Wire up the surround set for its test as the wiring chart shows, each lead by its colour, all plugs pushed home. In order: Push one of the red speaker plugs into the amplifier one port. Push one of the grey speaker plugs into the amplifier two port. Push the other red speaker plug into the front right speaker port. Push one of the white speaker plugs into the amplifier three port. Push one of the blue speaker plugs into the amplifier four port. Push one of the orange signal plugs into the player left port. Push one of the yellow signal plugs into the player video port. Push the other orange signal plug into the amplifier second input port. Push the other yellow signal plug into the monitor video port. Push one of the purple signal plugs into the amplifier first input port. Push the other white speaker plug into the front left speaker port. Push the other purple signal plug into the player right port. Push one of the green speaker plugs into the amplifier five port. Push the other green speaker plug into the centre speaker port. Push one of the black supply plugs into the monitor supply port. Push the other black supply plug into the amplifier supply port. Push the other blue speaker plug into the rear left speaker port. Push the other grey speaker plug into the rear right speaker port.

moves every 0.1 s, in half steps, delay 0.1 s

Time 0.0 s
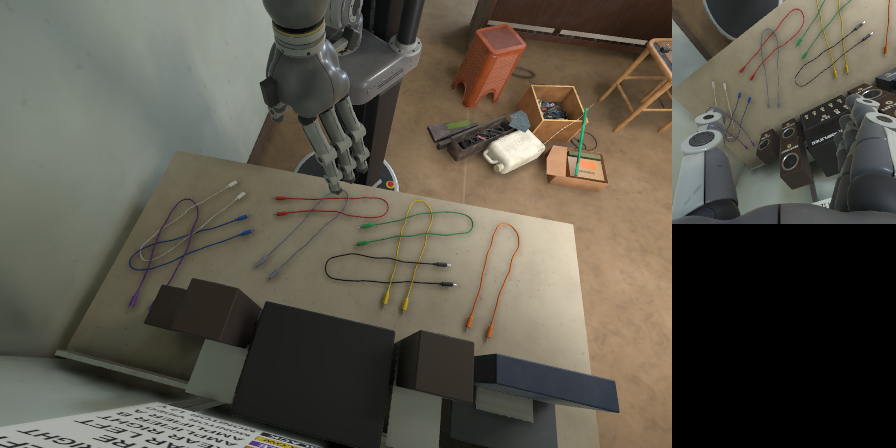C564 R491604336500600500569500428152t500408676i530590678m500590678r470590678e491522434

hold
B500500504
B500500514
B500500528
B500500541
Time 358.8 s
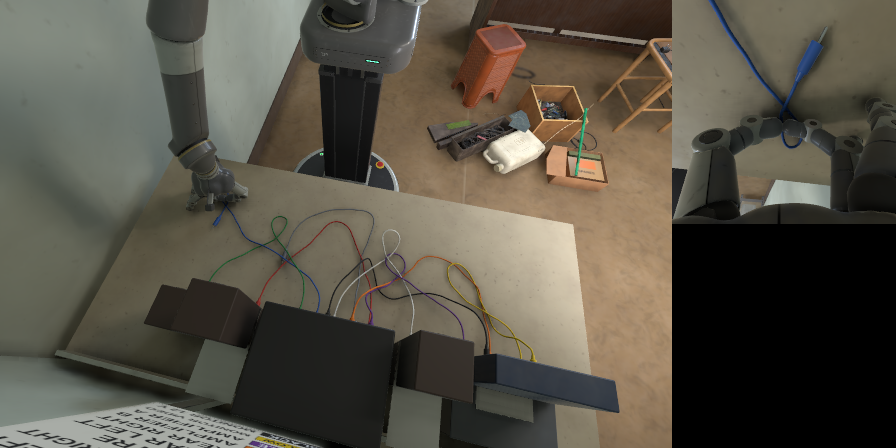C564 R414714372496600508400496499003t500485657i530614665m500511658r470610668e449554389

Ri500505496m500504501r500505495
Rt500499500i500501499r500505496
hold
hold
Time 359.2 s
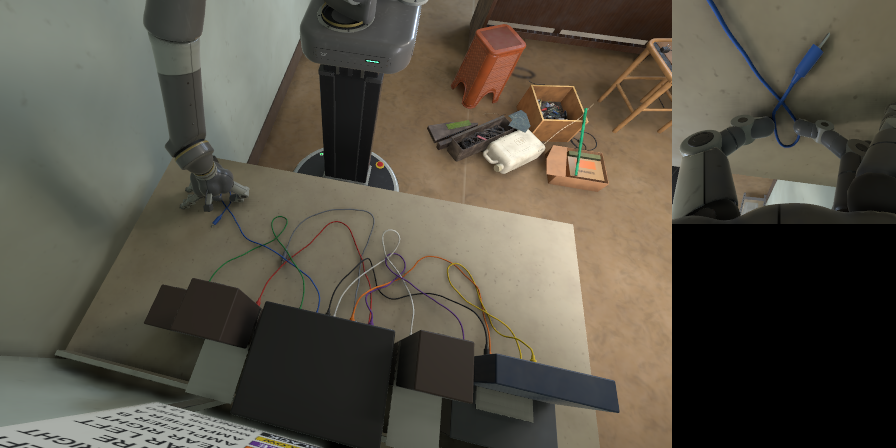C564 R414714372498600509400498500023t500476657i530626656m500522660r470621661e448555390

Rr500503497
R500496500
R500490500
R500480500r500503497
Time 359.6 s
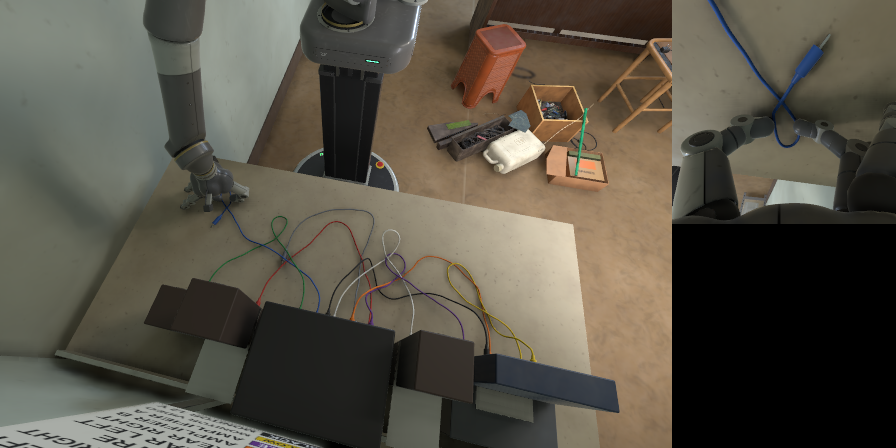C564 R414714372498600509400498500023t500476657i530625657m500522660r470623658e448555390

R500472500
R500468500
R500470500e503476515
R500480500
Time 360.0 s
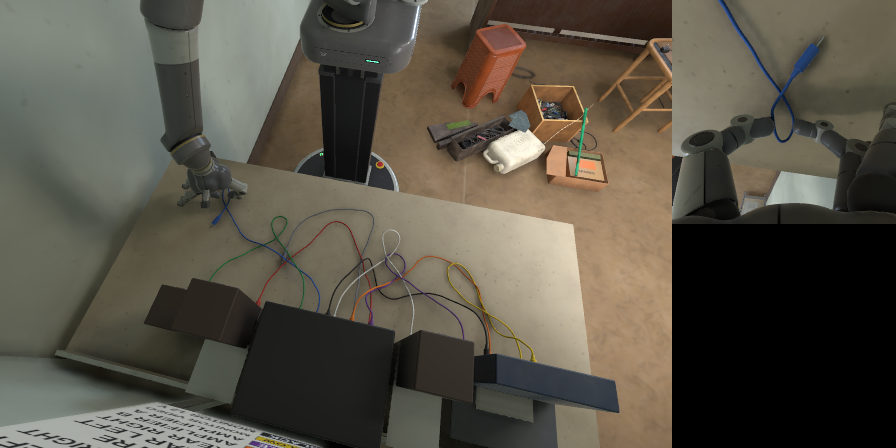C564 R414708372498600508400498500022t500476657i530625657m500522660r470622659e450550391

R500490500
hold
hold
hold
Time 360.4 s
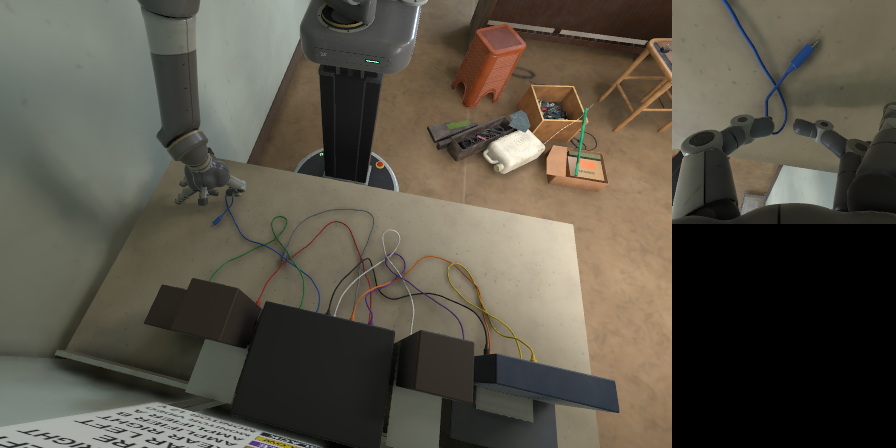C564 R414705372498600508400498500022t500476657i530625657m500522660r470622659e450548393

hold
hold
hold
hold
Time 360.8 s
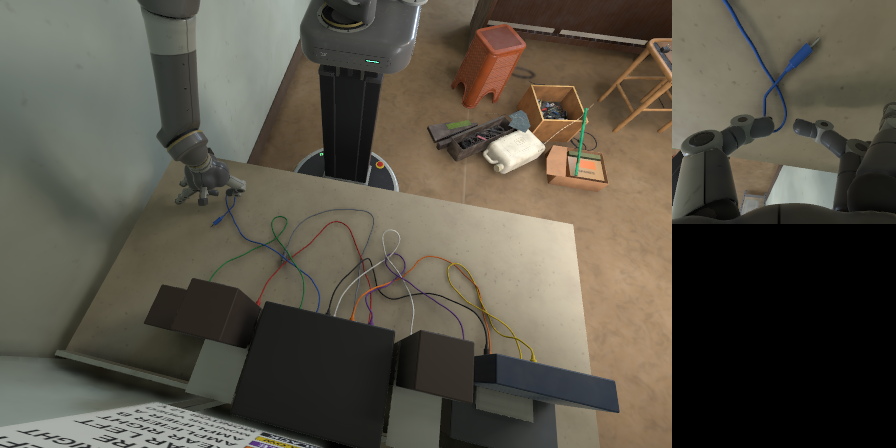C564 R414705372498600509400498500022t500476657i530625657m500522660r470622659e450548393

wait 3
R500496500
R500488500
R500478500
R500468498502492500500
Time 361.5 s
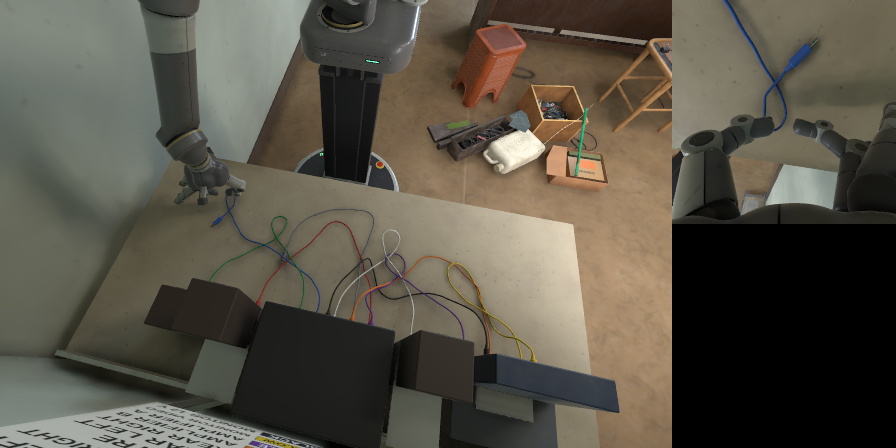C564 R414704372498600509400498500022t500476657i530625657m500522660r470622659e450547393

R499458496504484501500
R500460492508472502500
R501468488509458504500
R501478486511450505500
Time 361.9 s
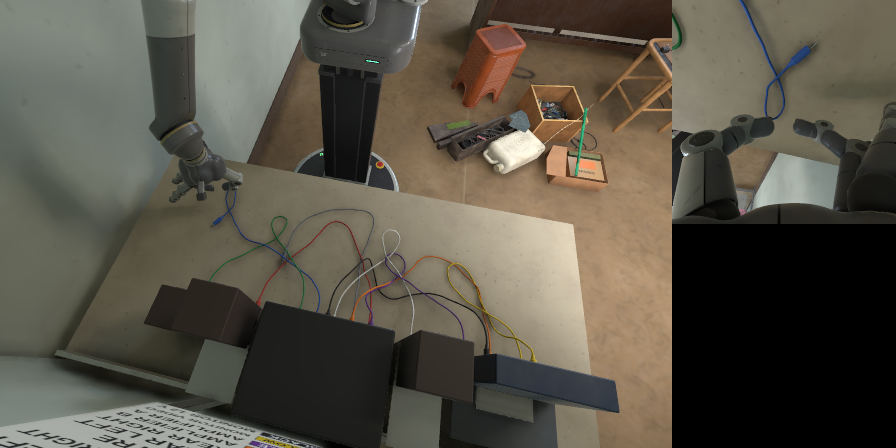C564 R414696371496599511401497487022t500476657i530625657m500522660r470622659e454541394

R501484486511446505500
R501488486511446507500
R501492486510446511500
R501494486510446511500
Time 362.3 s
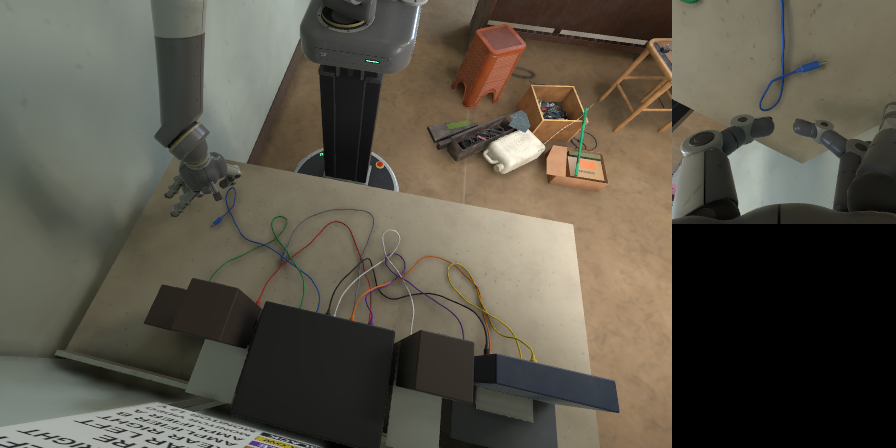C564 R414692368487598515414496449022t500476657i530625657m500522660r470622659e461539391

R503494486508446510500
R501496488505446512500
R501498488505446514500
R503502488503446513500
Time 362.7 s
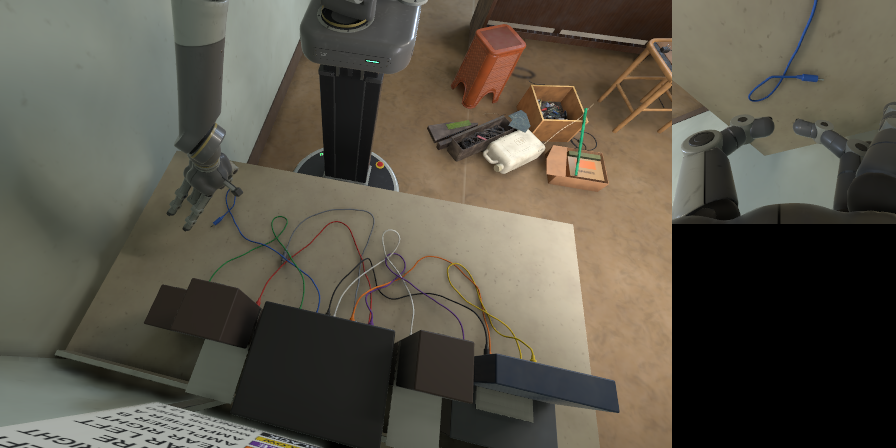C564 R414691365473596512443494418022t500476657i530625657m500521660r470622659e469538387

R503504488503446513500
R500504490501446515500
R501506488499446514500
R503508488499446514500
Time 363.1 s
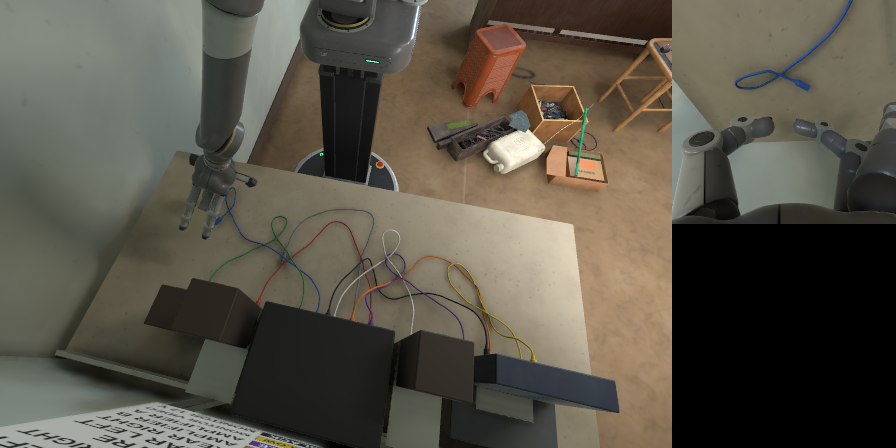C564 R414691362461592500482492402022t500476657i530625657m500521660r470622659e482539379

R500508490497446514500
R498510489495446513500
R496512491493446513500
R494516490491446512500
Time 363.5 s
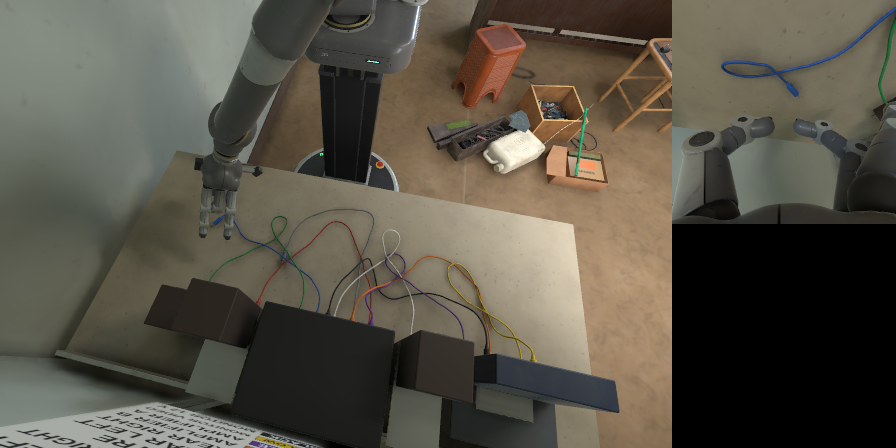C564 R414693359457588480525490404022t500476657i530625657m500521660r470622659e502553367

R494520490491448510500
R496522493492454508500
R497522495492462506500
R497516497493476504500
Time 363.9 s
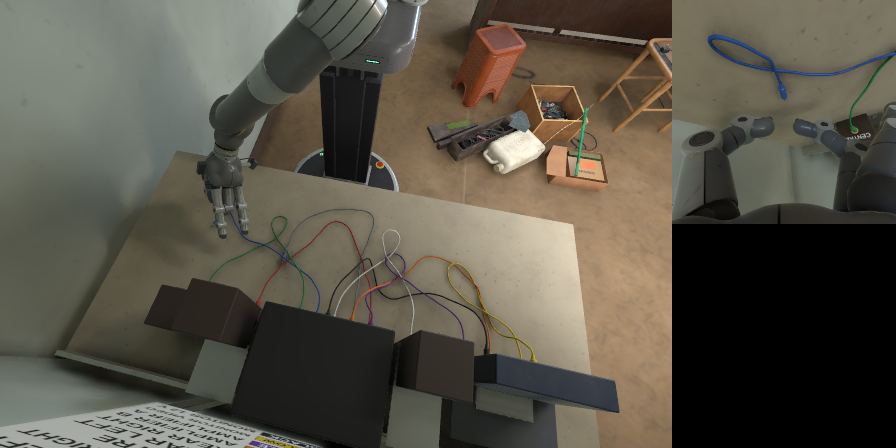C564 R414697357463584460561489421022t500476657i530625657m500521660r470622659e503567362

R496510499495488503500
R500504500498494501500
R500502500
hold
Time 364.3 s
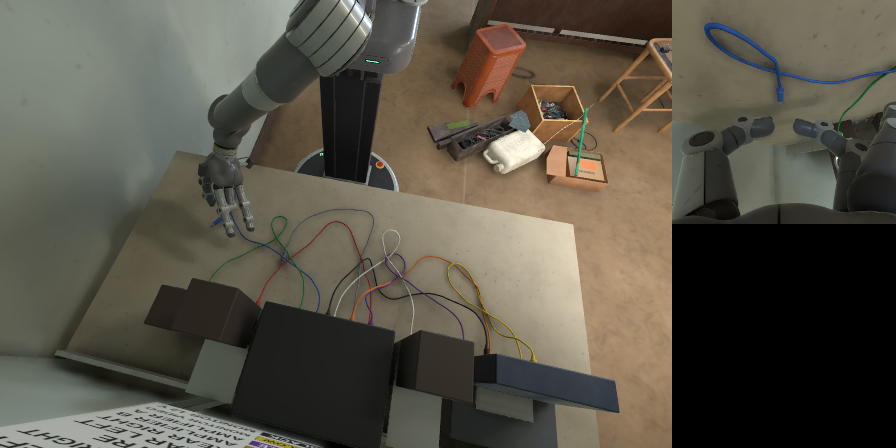C564 R413699356466581452571488430022t500476657i530625657m500521660r470622659e499571361

hold
R498508500e503512497
R499520498500498498500
R496538493500496500500
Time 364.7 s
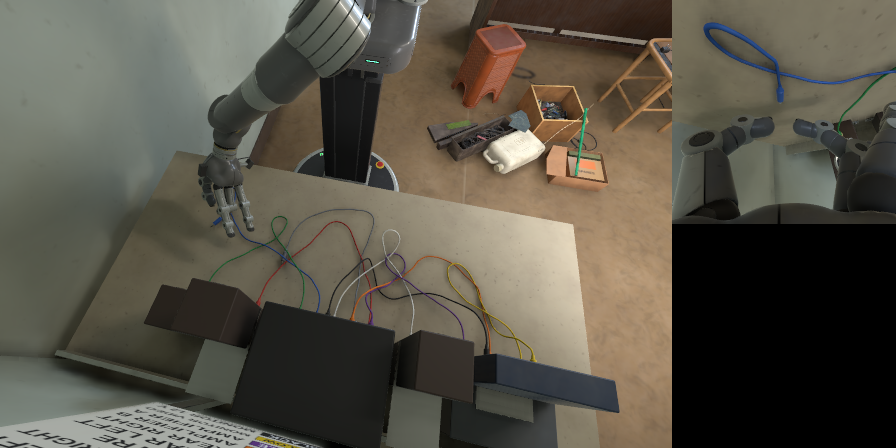C564 R413700356466581452570488430022t500476657i530625657m500521660r470622659e499573361

R492552492500496500500
R493550494
R497538497500498500500
R500522500
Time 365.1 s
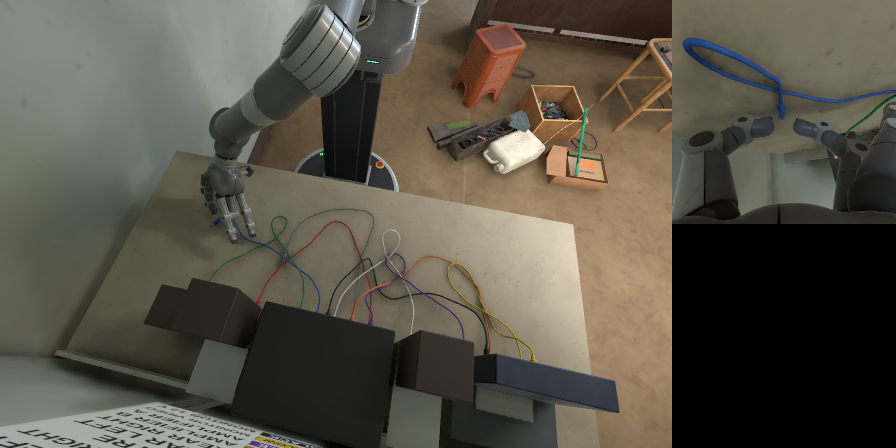C564 R412710354468582452572488432022t500476657i530625657m500521660r470622659e495581359

R502512500
hold
hold
hold
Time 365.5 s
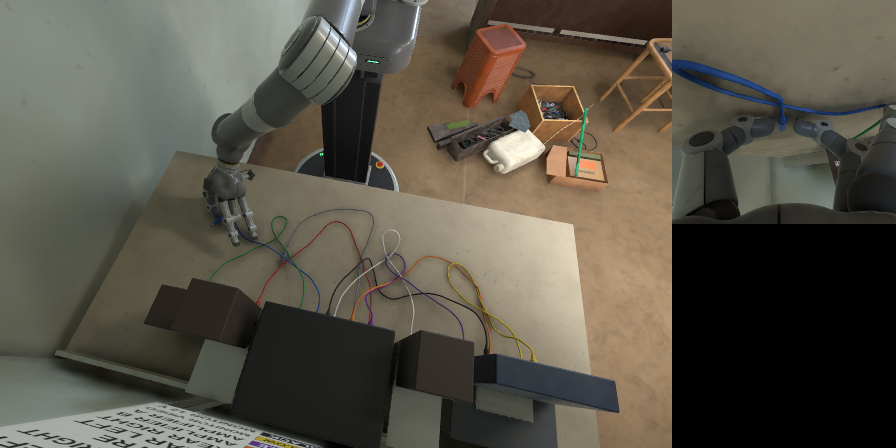C564 R412713354468581451573488432022t500476657i530625657m500521660r470622659e494584359

R500506500t500505500m500495500r500502498
R500510498500502500500
R500510498t500504501m500495500
Rt500503501m500495500r500503497
Rm500495500
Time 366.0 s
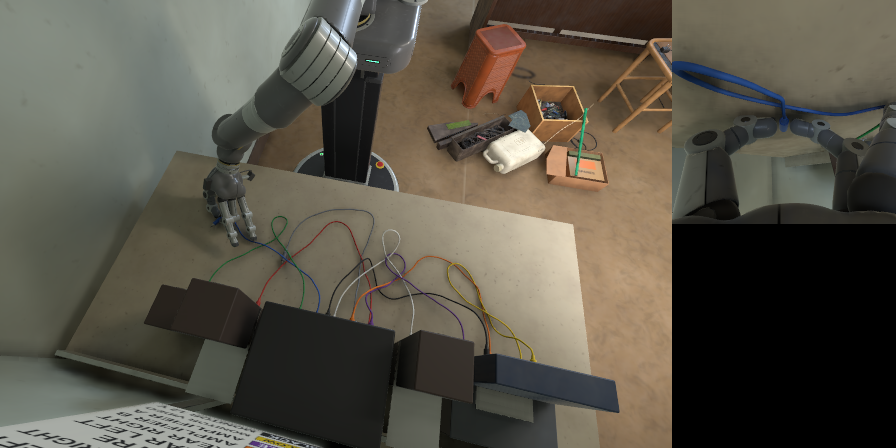C564 R411714355467581452572488431014t500480657i530625657m500517660r470621660e494585359

Rt500502501m500495500
Rt500503501m500495500
Rt500503501m500495500
Rt500500501m500499500
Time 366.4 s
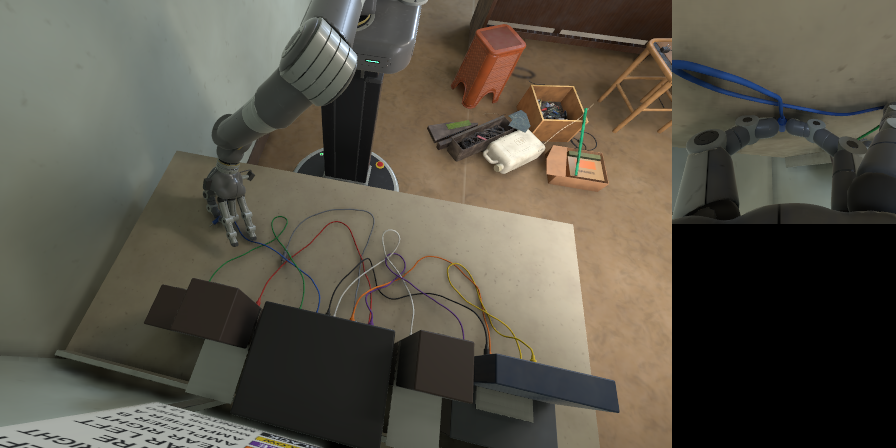C564 R411714355467581452572489431008t500481657i530625657m500512660r470621660e494585359

Rt500501500i500498502m500495497r500503498
Ri500495504r500501499
Rt500503500i500494505m500494497
Rt500503500i500494505r500497502
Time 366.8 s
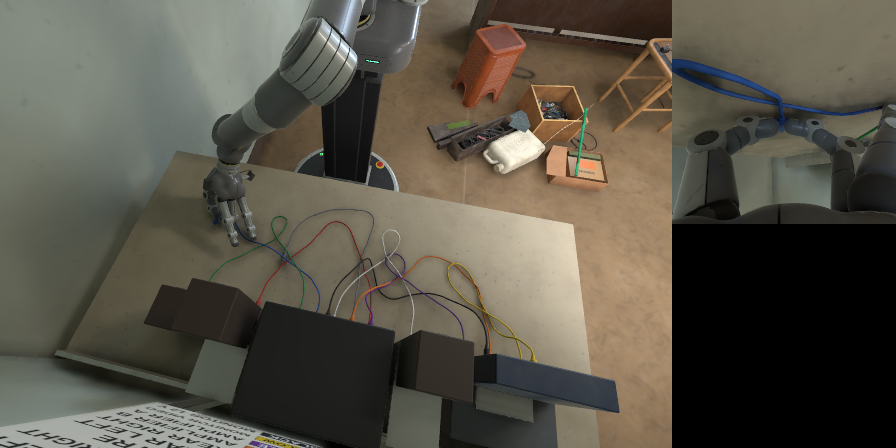C564 R411714355467581452572489431005t500482657i530623658m500511660r470622659e494585359

R505506497i500495504m500493497r500495504
R505502497t500504499i500494505m500493496r500494504
R503494497t500505499i500493505m500492496r500494505e506500499
R500484498t500506498m500491495r500495504
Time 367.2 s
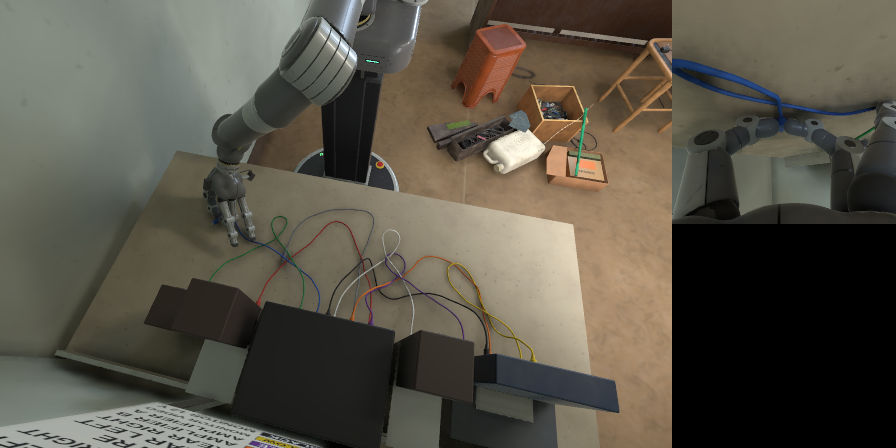C564 R412714354468582452572488432005t500482657i530619662m500510660r470618663e494584359

R502464499t500506497i500495504m500490494r500495503
R507446497t500507497i500494504m500489494r500495503
R522436493500498500500i500492505r500493504
R541432481498494500500t500508496i500492505m500487493r500492505
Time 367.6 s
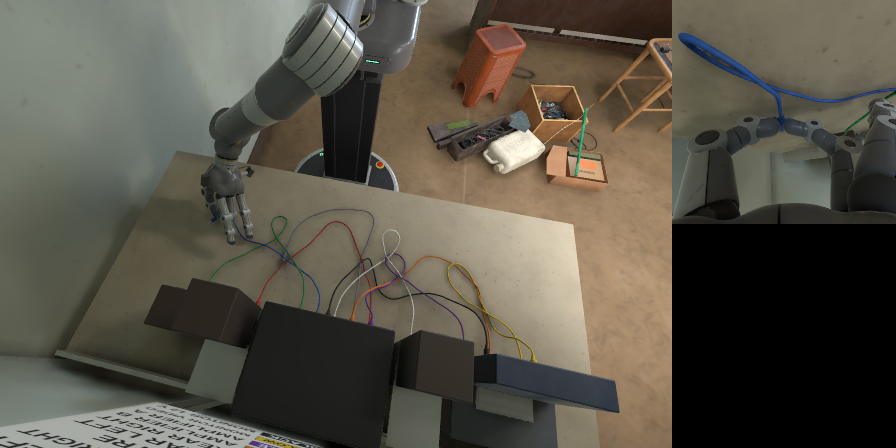C564 R413706354468581452572488432004t500482658i530612667m500510660r470611667e497578360

R567436469498492500500i500492505r500492505e567436514
R587444461500490498500t500509495i500492505m500486491r500492505e584438518
R599450456500490498500i500494503m500485491r500493504e591440524
R604456453499488498500i500498501m500484490r500496502e588442529
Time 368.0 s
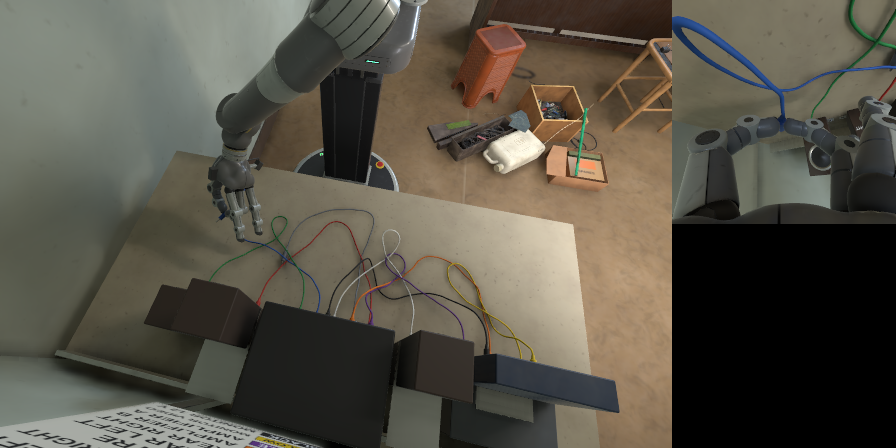C564 R427692348471581449576487436004t500482658i530602673m500510661r470602673e511563363

R606460453499488498500t500510495r500499500e584446536
R606462453499488498500t500510494m500483489r500501499e583448540
R608464452499488498500t500508495i500498501m500486491r500499500
R609464450499488498500t500507496i500497501m500488493r500497501
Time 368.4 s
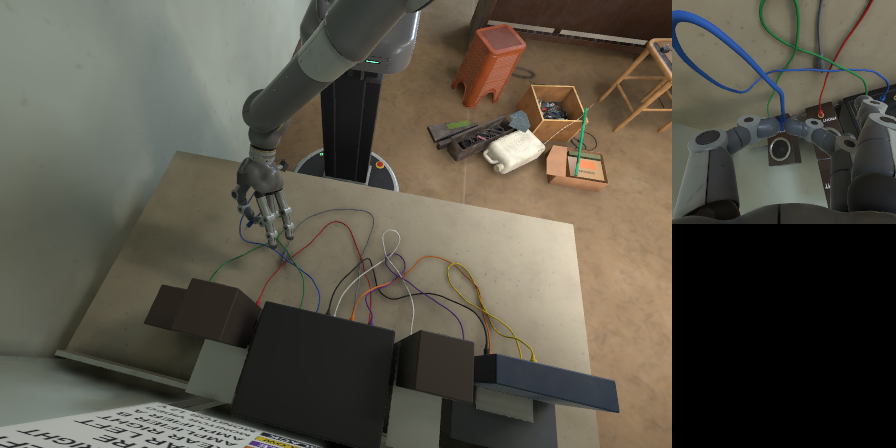C564 R450683337477581446581485443004t500482658i530600674m500510661r470598675e530551371

R608466454500488498500
R608466454500488498500i500497501r500497501e557458555
R608468452499488498500i500498501e551464553
R609470450499488498500e541466551
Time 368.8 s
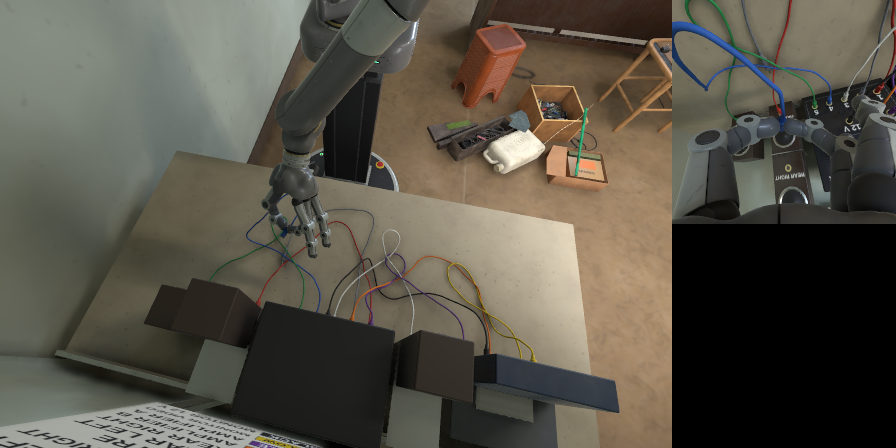C564 R474675327483581444585484451004t500482658i530596676m500510661r470596675e544541382

R609472450499486498500e534468547
R611472450499486498500e527470543
R610474452499488498500e519474540
R611474450500488498500e513478534
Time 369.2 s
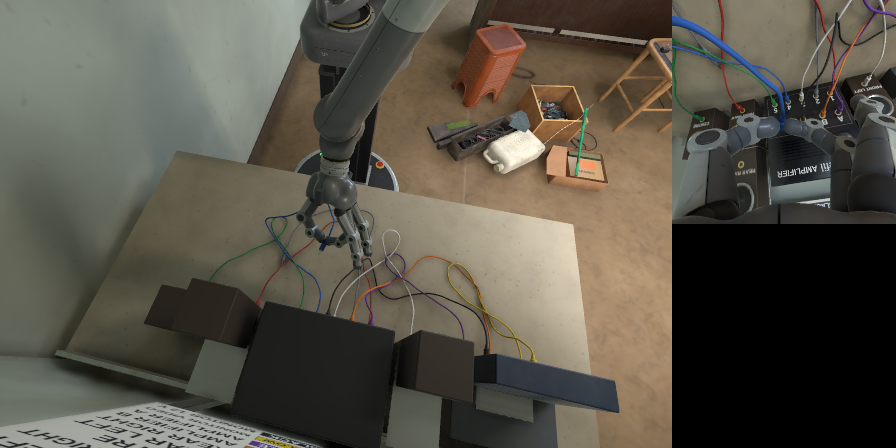C564 R499669316490581442590482459004t500482658i530595676m500510661r470595676e552534393

R609476450500488498500
R611478450499488498500
R610482452499488498500
R611484450499486498500
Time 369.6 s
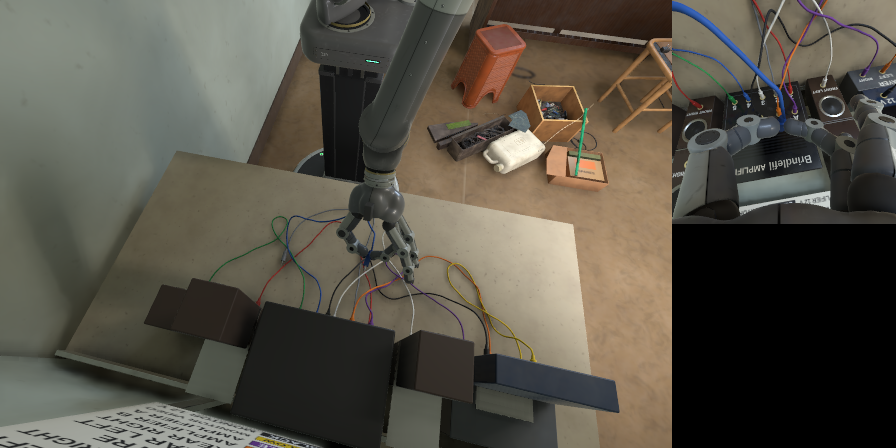C564 R523664305496581441593481467004t500482658i530595676m500510661r470595676e554530399

R603488448499486496500
R591494448501490496500
R564500447500492498500t500508495m500486491
R535506447t500508496m500487492
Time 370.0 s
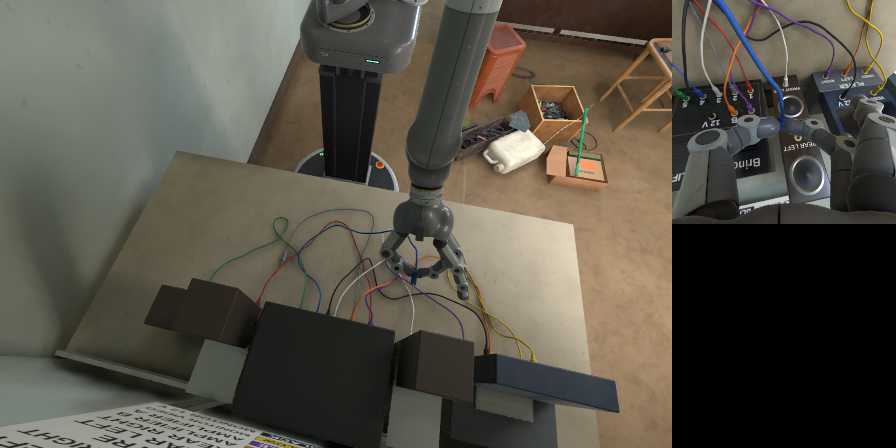C564 R546661293502581441595480476004t500482658i530595676m500510661r470595676e550529397

R512510451499496498500t500509495m500485490
R498508458t500510494m500483489
R494506474t500512493m500481487
R495502486t500509495i500498501m500486491r500498501
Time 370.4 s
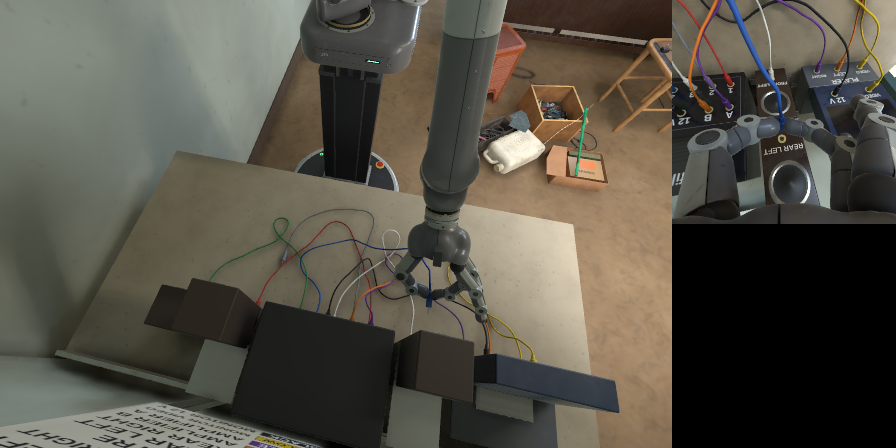C564 R551663282504581441595479479004t500482658i530595676m500510661r470595676e543533388

R497500495t500507496m500488493
R498500500i500499500r500499501
hold
Rr500501500
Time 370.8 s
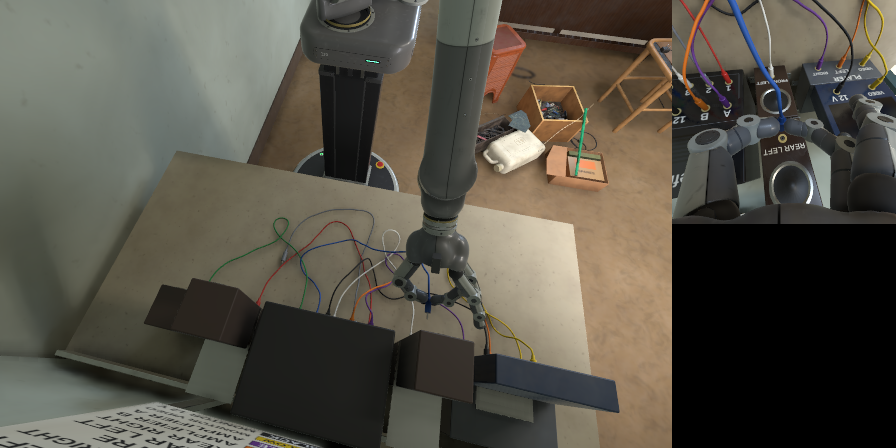C564 R550663281505581441595479479004t500482658i530593677m500510661r470593677e541534387

hold
Ri500508496r500508496
Ri500514493r500513493
Ri500513493r500513493
Ri500513492r500513492
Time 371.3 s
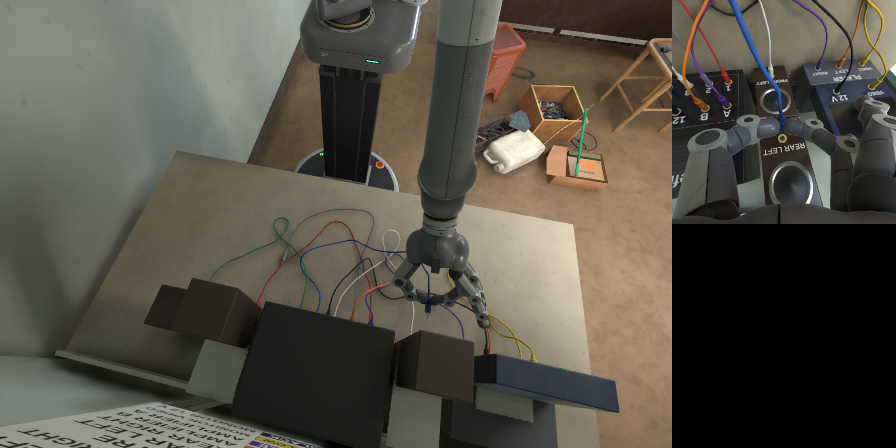C564 R550663281505580441595479479004t500482658i530603672m500510661r470603672e541534387

Ri500513491r500513492
Ri500513491r500512491
Ri500510492r500512491
Ri500508494r500510491
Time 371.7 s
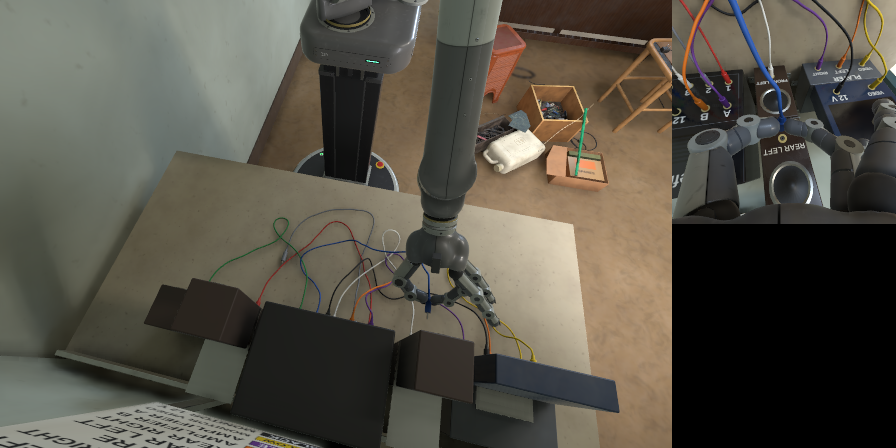C564 R550663281505580441595479479004t500482658i530618662m500510661r470617663e541534387

hold
hold
R497500493
R497500485
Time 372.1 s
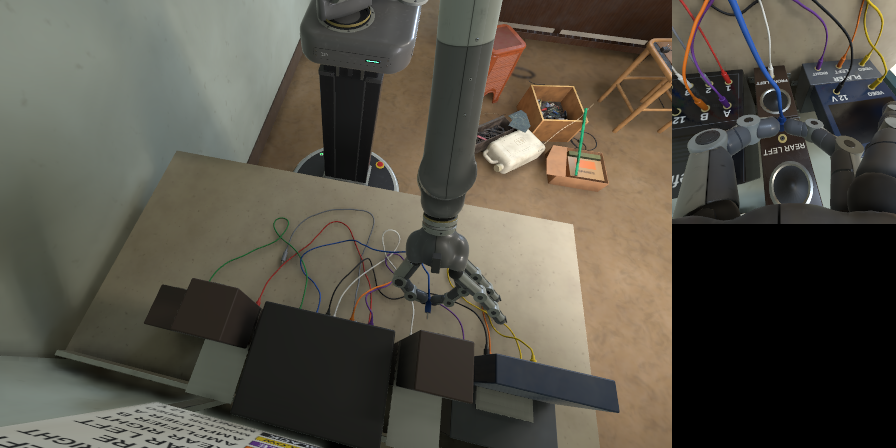C564 R550663280505580441595479479004t500482658i530624657m500510661r470626655e541534387

R496500472502500500500
R495498462
R490498463500498500500
R494498474
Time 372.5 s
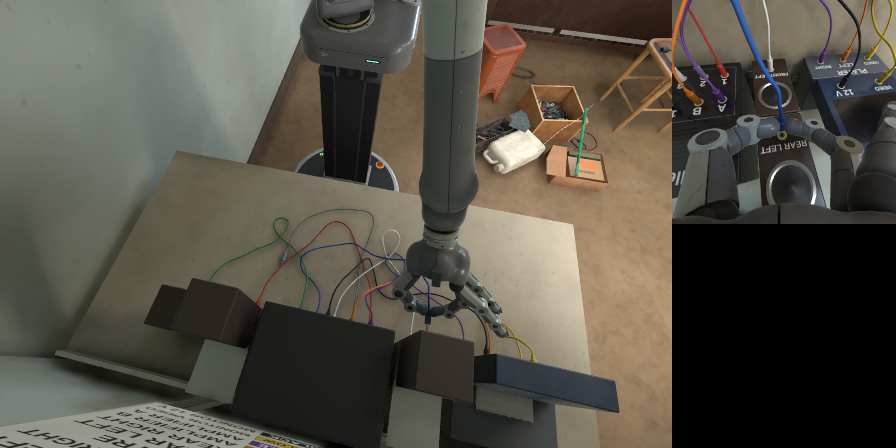C564 R549663274504581442595479479004t500482658i530624657m500510661r470626655e532535382

R498498483
R500498492
R499500496
hold
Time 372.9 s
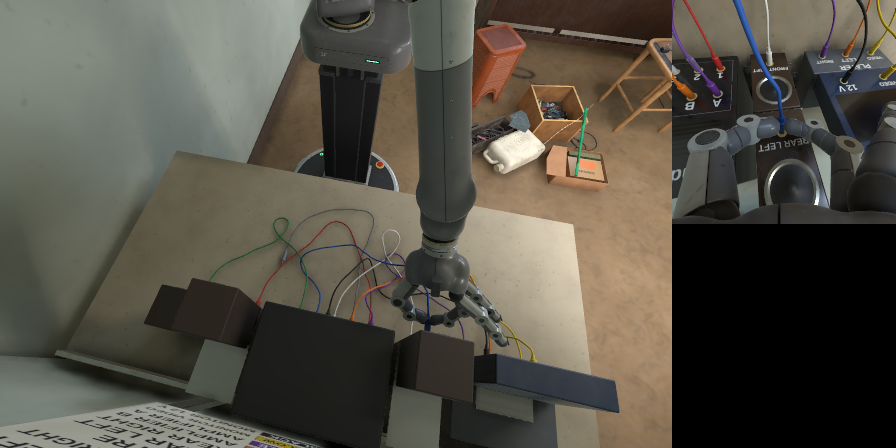C564 R549663271505581442596479479004t500482658i530624657m500510661r470626655e527537379

hold
hold
R499500498
R499500496
R497500493
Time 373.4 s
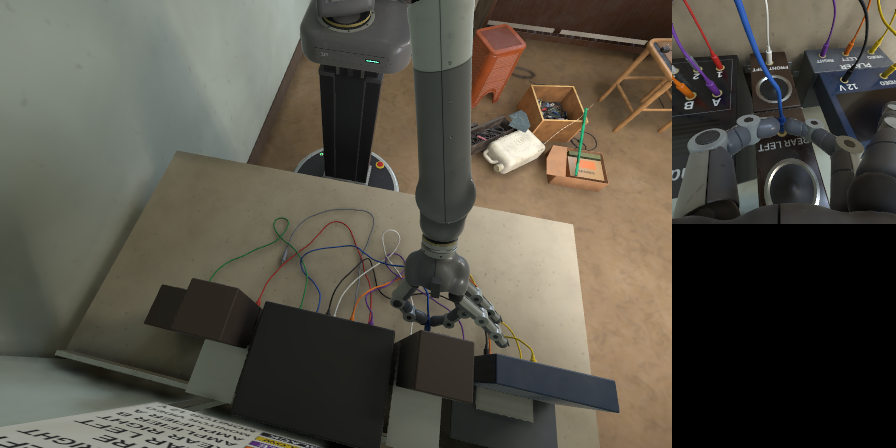C564 R548663270505581441596479480004t500482658i530624657m500510661r470626655e526538378

R496498491500498500500
R496498489498496500500
R497500487
R497498487500498502500
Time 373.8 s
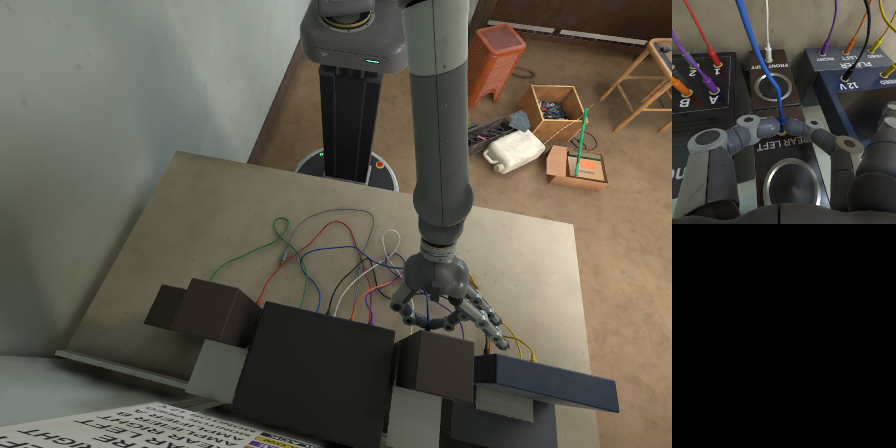C564 R548663269506581441596479481004t500482658i530624657m500510661r470626655e524538377

R496498489500498502500
R497498493
hold
hold
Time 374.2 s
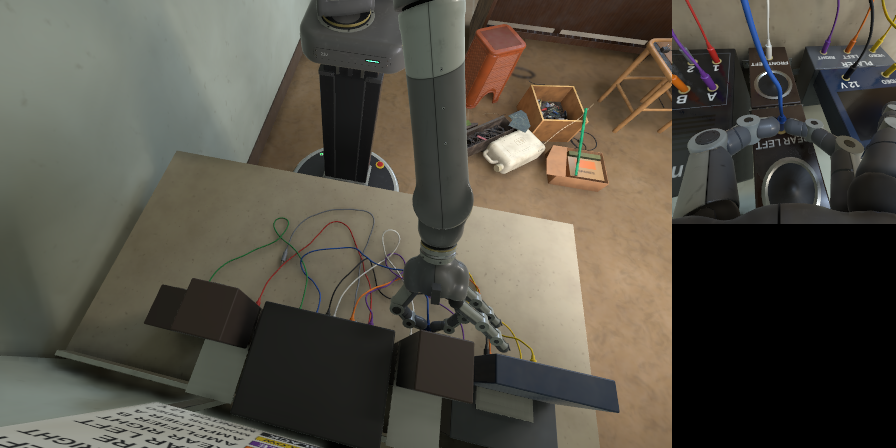C564 R548663267506581441596480482004t500482658i530624657m500510661r470626655e523539377

hold
hold
R499500498t500504498i500501499m500494497r500500501
R498502500t500500499i500499500m500499500r500499500
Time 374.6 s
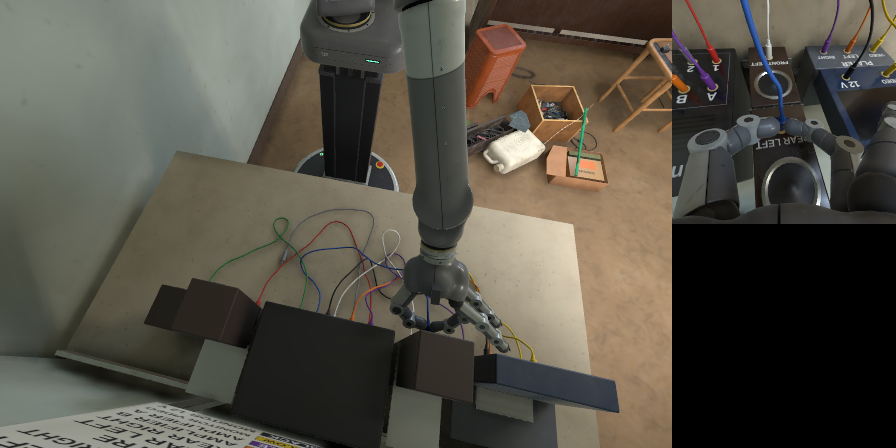C564 R548663267506581441596480482004t500482658i530624657m500510661r470626655e523539377

Rt500498500i500499500m500501500r500499500
R498504501498500500500t500497500i500500501m500503500
R499514504496496501500t500495500i500501500m500505500r500501499
R501514506491494502500t500497500i500501500m500508499r500502499
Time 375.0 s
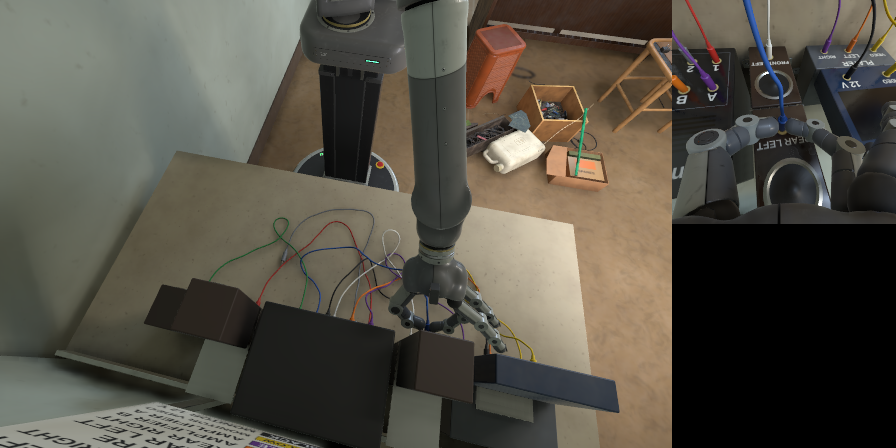C564 R547664267506580440596479483008t500481658i530624657m500512661r470623657e525539377

R501504504489494502500t500499500r500501500
R503498505487492501500t500501500m500504499r500500501
R501500504485492503500t500502500m500501500
R501502502487492503500m500499500
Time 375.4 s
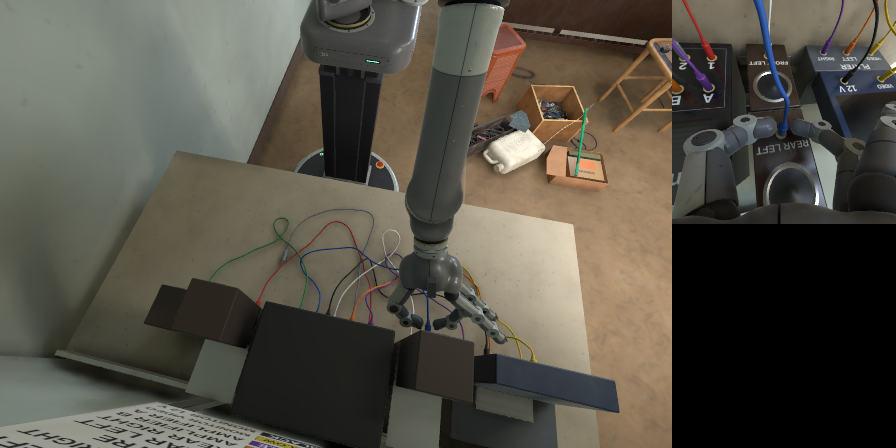C564 R548665269510575434597479490017t500479658i530624657m500519660r470626656e544542382

R502502500489494502500i500500499
hold
R498500500496500501500i500501499
Ri500505496
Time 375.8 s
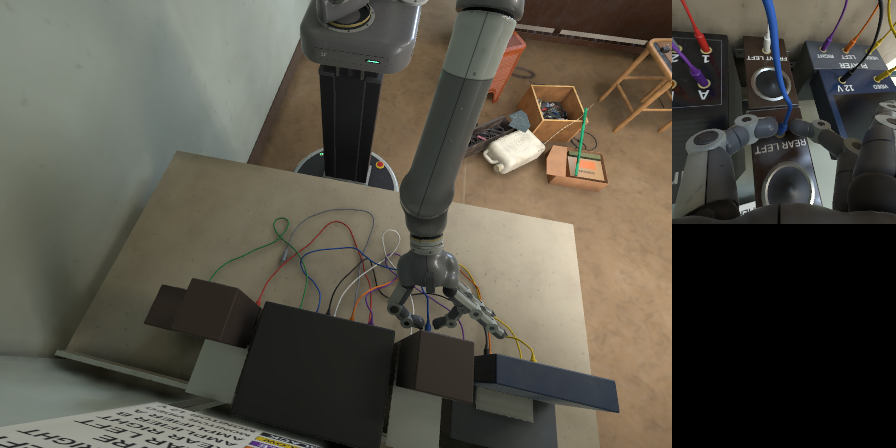C564 R548665268511571430598479495014t500480658i530621661m500518660r470625657e555546385

R501502502500500500500i500505496
R500500500i500503497
hold
Rt500504500m500496500
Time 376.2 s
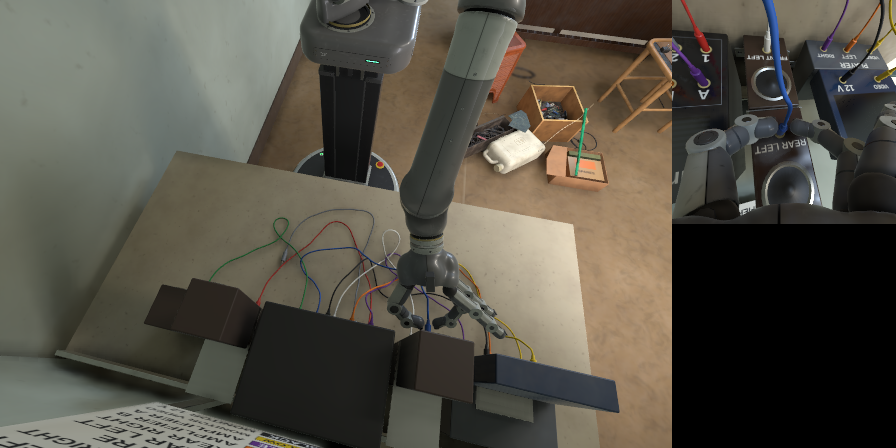C564 R548665269511570430598480495014t500480658i530624658m500518660r470625657e556547385

Rt500505500m500495500
Rm500495500
Rt500504500m500495500
Rt500501499i500502498m500496498r500499501
